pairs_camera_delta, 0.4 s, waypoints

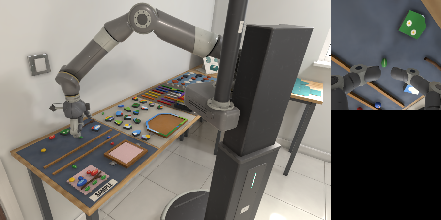R -413 105 1026, -4 87 50, -14 -50 85, 16, tips 0 -21 158, 30 124 157, 0 19 161, -30 122 159. Base. Camera 1414, 4 -89 -45

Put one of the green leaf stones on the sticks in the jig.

position x=+0 y=+26 z=+13 rotation rx=-0.4 ry=+0.1 rz=+1.1 thumb thumb_x=+0 thumb_y=+0 thumb_z=+0 index index_x=+0 index_y=+0 index_z=+0 middle middle_x=+0 middle_y=+0 middle_z=+0 ring ring_x=+0 ring_y=+3 ring_z=-3 | base forward=+0 left=+0 turn_left=+0.0
